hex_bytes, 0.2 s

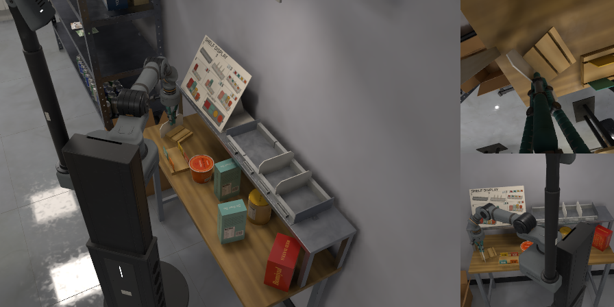R -262 1436 1772, -1 100 1, 77 1 -63, 7. Base. Camera 1512, 2 68 73, 100 -4 0

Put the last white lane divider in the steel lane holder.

7F680F70F800800800FF7800800800
